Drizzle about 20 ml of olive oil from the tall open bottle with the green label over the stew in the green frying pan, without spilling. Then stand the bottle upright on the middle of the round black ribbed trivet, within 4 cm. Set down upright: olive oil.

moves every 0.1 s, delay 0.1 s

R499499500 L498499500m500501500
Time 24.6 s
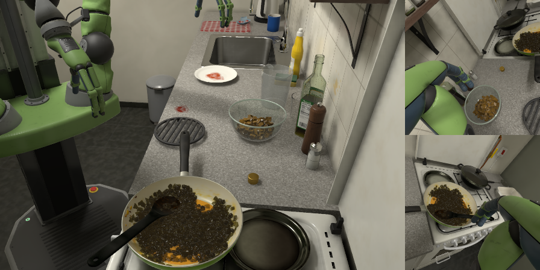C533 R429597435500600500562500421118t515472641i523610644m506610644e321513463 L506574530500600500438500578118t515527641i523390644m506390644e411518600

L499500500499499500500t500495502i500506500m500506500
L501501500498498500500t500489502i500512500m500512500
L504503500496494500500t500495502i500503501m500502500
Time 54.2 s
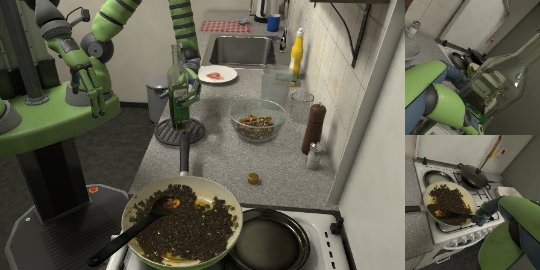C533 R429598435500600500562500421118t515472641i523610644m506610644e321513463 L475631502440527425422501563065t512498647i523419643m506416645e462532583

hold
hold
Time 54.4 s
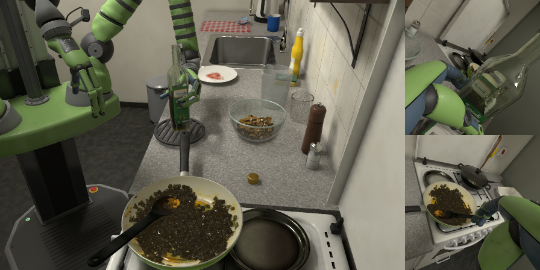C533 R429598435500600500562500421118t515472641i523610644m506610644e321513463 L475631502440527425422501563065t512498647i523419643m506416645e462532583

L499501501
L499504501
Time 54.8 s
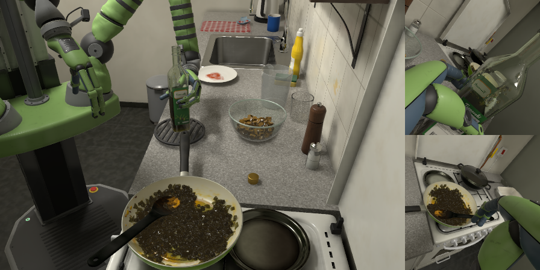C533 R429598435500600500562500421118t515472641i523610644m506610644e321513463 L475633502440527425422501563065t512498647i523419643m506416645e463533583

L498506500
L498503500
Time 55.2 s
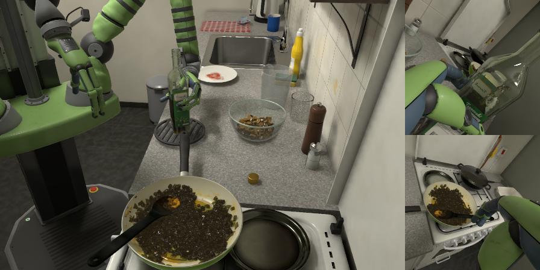C533 R429598435500600500562500421118t515472641i523610644m506610644e321513463 L475634502440527425422501563065t514497647i523418643m507416644e465535583

hold
Lt500471502
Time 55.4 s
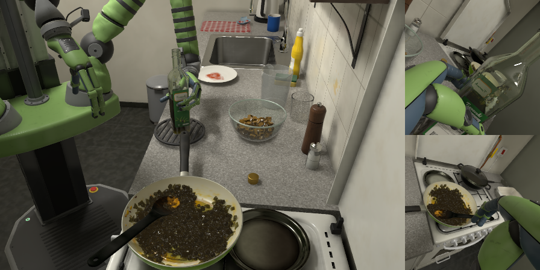C533 R429598435500600500562500421118t515472641i523610644m506610644e321513463 L475635502440527425422501563065t514497647i523418643m507416644e465535583

hold
L498502501t500475501i498519496m499511497
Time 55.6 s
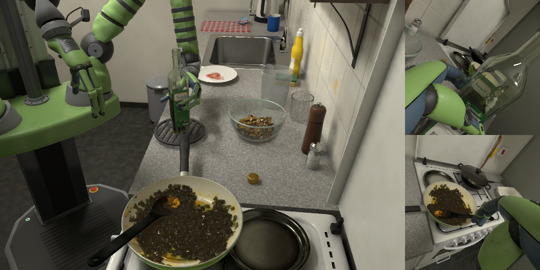C533 R429598435500600500562500421118t515472641i523610644m506610644e321513463 L475635502440527425422501563063t514495648i523418643m507416644e465535583

Lt500490501i499509499m500505499
Lt500502500i500501500m500501500
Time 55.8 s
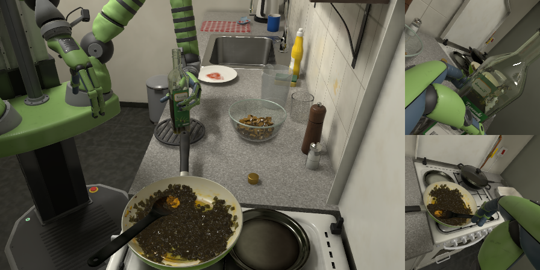C533 R429598435500600500562500421118t515472641i523610644m506610644e321513463 L475635502440527425422501563066t515497647i523417643m507415644e465535583

Li500500501m500499500
Lt499501499i500499500m500499500
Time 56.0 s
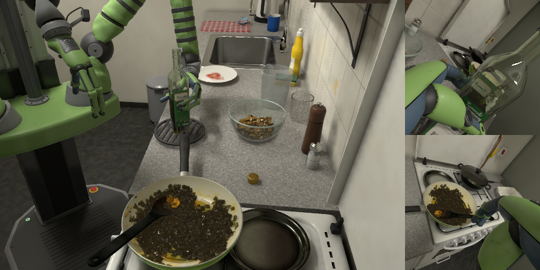C533 R429598435500600500562500421118t515472641i523610644m506610644e321513463 L475635502440528425422501563068t515499648i524416644m507414645e465535583

Lt500497500i500499500m500498500
Lt499503499i500498500m500496500
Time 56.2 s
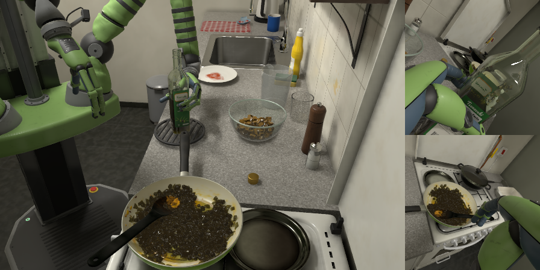C533 R429598435500600500562500421118t515472641i523610644m506610644e321513463 L475635502440528425422501563071t515499647i524414643m507413645e465535583

Lt500514498i499486500m499485499
L499499500t500522496i499482500
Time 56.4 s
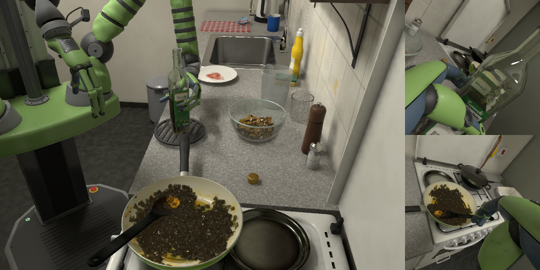C533 R429598435500600500562500421118t515472641i523610644m506610644e321513463 L475635502440528425422501563080t515504646i523410644m507407644e465535583

Lt500519496i499487499m499492499
Lt500510498i500498500m500499500
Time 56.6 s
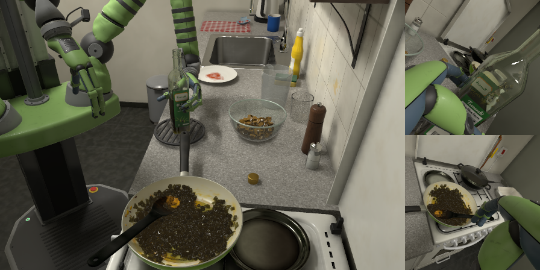C533 R429598435500600500562500421118t515472641i523610644m506610644e321513463 L475635502440528425422501563102t515516644i523399644m506399644e465535583

Lt500503499
Lt500499500i500503501m500502500
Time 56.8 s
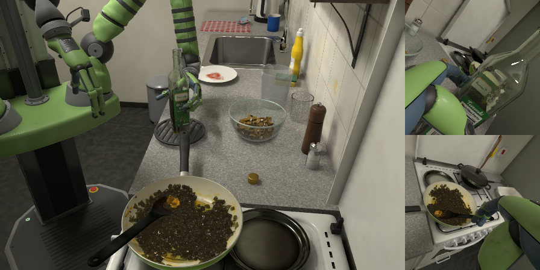C533 R429598435500600500562500421118t515472641i523610644m506610644e321513463 L475635502440528425422501563107t515521643i523399644m506399644e465535583

L502498502t500503499i500496500m500496500
L506497505t500507498i500490500m500490500
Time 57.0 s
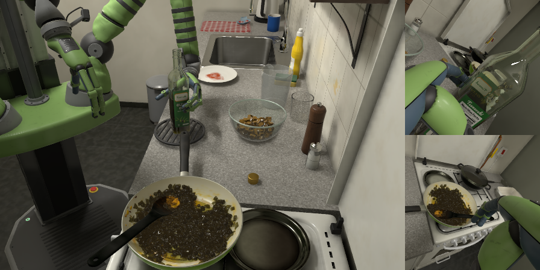C533 R429598435500600500562500421118t515472641i523610644m506610644e321513463 L475635502440527425422501563107t515521643i523399644m506399644e465535583

L516494510m500490500
L525491515
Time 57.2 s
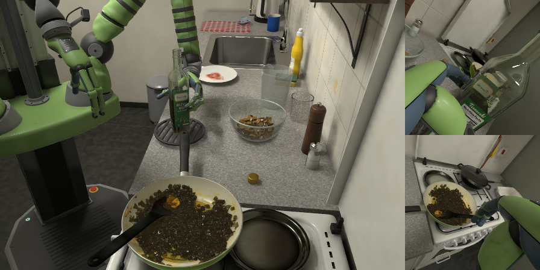C533 R429598435500600500562500421118t515472641i523610644m506610644e321513463 L477635504440528425422501563118t515526641i523391644m506391644e465535583

L533486520
L537480523
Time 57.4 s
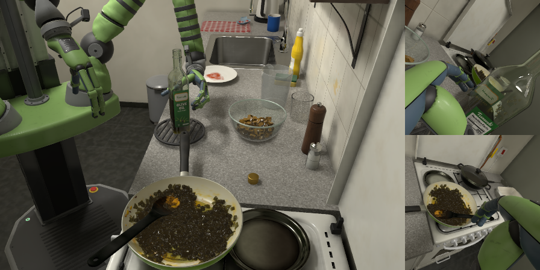C533 R429598435500600500562500421118t515472641i523610644m506610644e321513463 L483633507440528425422501563118t515527641i523390644m506390644e464535584

L539474524
L538470523
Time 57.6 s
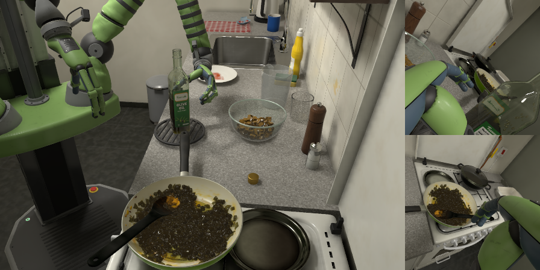C533 R429598435500600500562500421118t515472641i523610644m506610644e321513463 L489630510440528425422501563118t515527641i523390644m506390644e464534584

L531472519
L522478514
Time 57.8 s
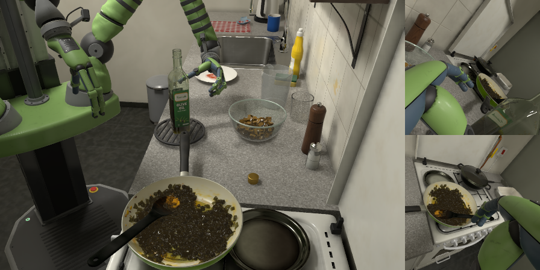C533 R429598435500600500562500421118t515472641i523610644m506610644e321513463 L497623515440528425422501563118t515527641i523390644m506390644e461532584

L512487508
hold
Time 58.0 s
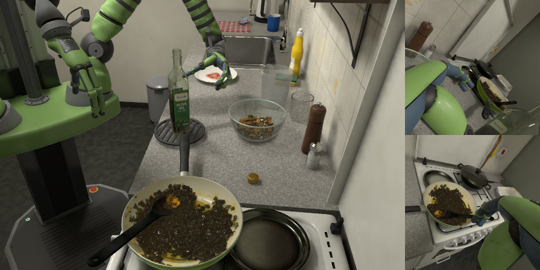C533 R429598435500600500562500421118t515472641i523610644m506610644e321513463 L500620517440528425422501563118t515527641i523390644m506390644e460532584

L501498501
hold
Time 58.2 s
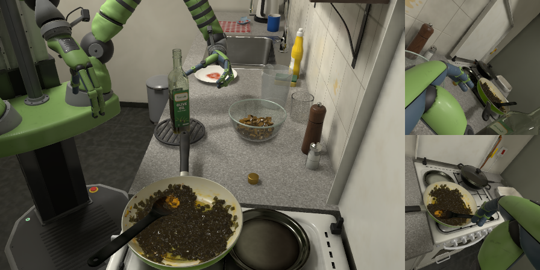C533 R429598435500600500562500421118t515472641i523610644m506610644e321513463 L501620517440528425422501563118t515527641i523390644m506390644e460532584

hold
hold
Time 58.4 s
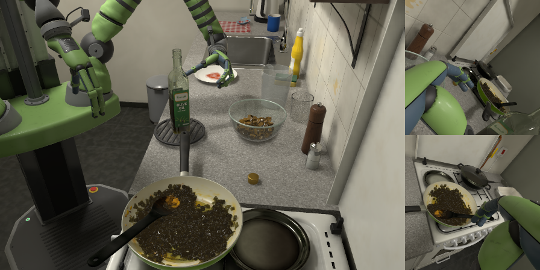C533 R429598435500600500562500421118t515472641i523610644m506610644e321513463 L501620517440528425422501563118t515527641i523390644m506390644e461532584

L498499500
hold
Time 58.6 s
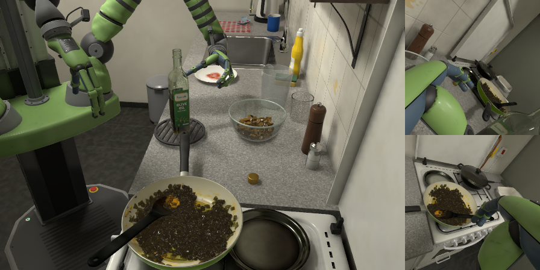C533 R429598435500600500562500421118t515472641i523610644m506610644e321513463 L501620517440528425422501563118t515527641i523390644m506390644e461532584

hold
L498499500
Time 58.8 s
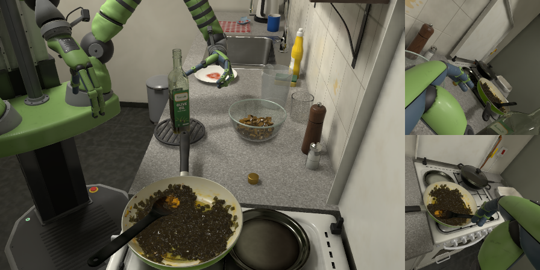C533 R429598435500600500562500421118t515472641i523610644m506610644e321513463 L501620517440528425422501563118t515527641i523390644m506390644e461532584

hold
hold
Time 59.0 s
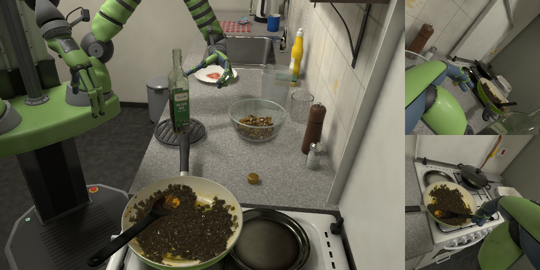C533 R429598435500600500562500421118t515472641i523610644m506610644e321513463 L501620517440528425422501563118t515527641i523390644m506390644e461532584

hold
hold
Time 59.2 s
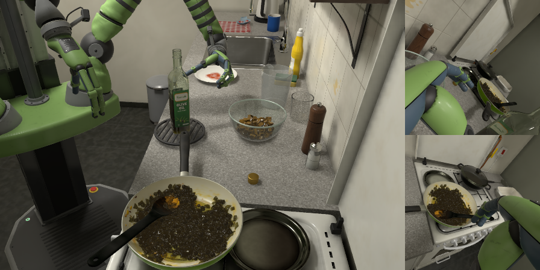C533 R429598435500600500562500421118t515472641i523610644m506610644e321513463 L500620517440528425422501563118t515527641i523390644m506390644e461532584

hold
hold
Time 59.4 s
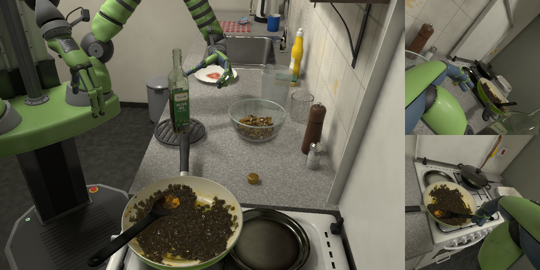C533 R429598435500600500562500421118t515472641i523610644m506610644e321513463 L500620517440528425422501563118t515527641i523390644m506390644e461532584

hold
hold
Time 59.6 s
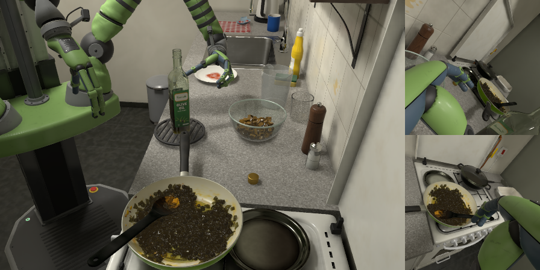C533 R429598435500600500562500421118t515472641i523610644m506610644e321513463 L501620517440528425422501563118t515527641i523390644m506390644e461532584

hold
hold
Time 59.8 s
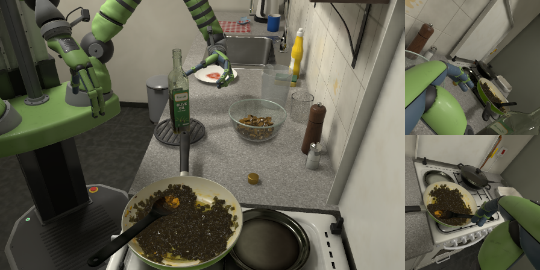C533 R429598435500600500562500421118t515472641i523610644m506610644e321513463 L501620517440528425422501563118t515527641i523390644m506390644e461532584

hold
hold
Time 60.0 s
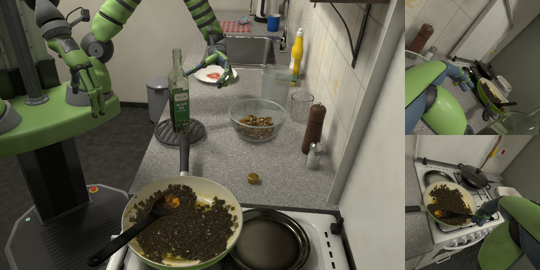C533 R429598435500600500562500421118t515472641i523610644m506610644e321513463 L501620517440528425422501563118t515527641i523390644m506390644e461532584

hold
hold
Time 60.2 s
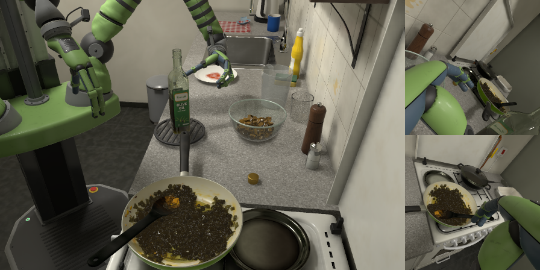C533 R429598435500600500562500421118t515472641i523610644m506610644e321513463 L501620517440528425422501563118t515527641i523390644m506390644e461532584

hold
hold
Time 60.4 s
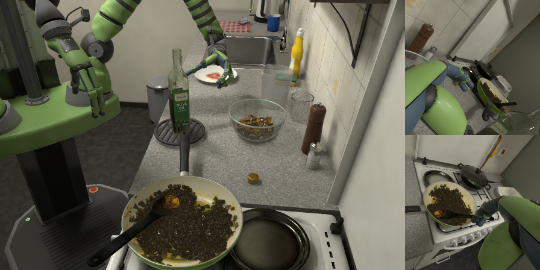C533 R429598435500600500562500421118t515472641i523610644m506610644e321513463 L501620517440528425422501563118t515527641i523390644m506390644e461532584

hold
hold
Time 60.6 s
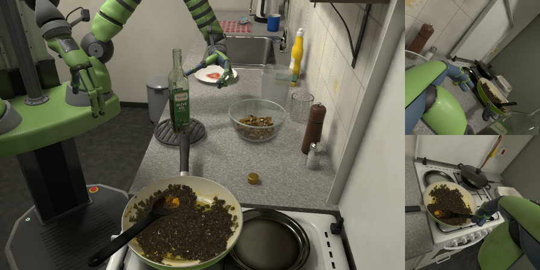C533 R429598435500600500562500421118t515472641i523610644m506610644e321513463 L501620517440528425422501563118t515527641i523390644m506390644e461532584

hold
hold
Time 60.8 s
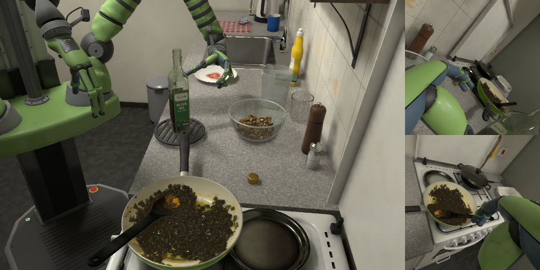C533 R429598435500600500562500421118t515472641i523610644m506610644e321513463 L501620517440528425422501563118t515527641i523390644m506390644e461532584

hold
hold
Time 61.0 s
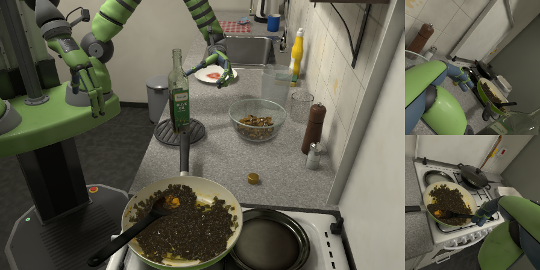C533 R429598435500600500562500421118t515472641i523610644m506610644e321513463 L501620517440528425422501563118t515527641i523390644m506390644e461532584

hold
hold
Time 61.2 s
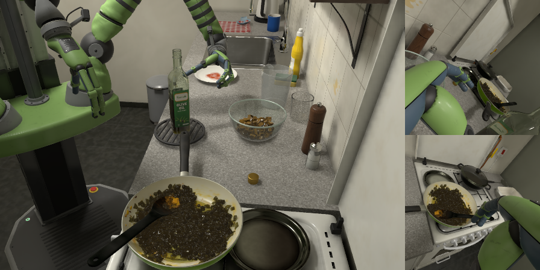C533 R429598435500600500562500421118t515472641i523610644m506610644e321513463 L501620517440528425422501563118t515527641i523390644m506390644e461532584

hold
hold
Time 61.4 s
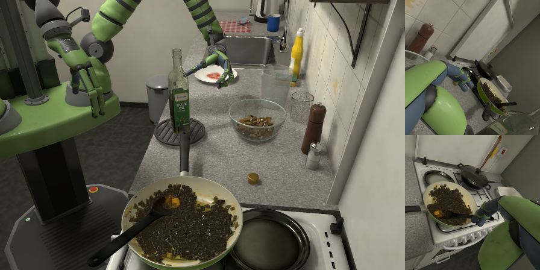C533 R429598435500600500562500421118t515472641i523610644m506610644e321513463 L501620517440528425422501563118t515527641i523390644m506390644e461532584

hold
hold
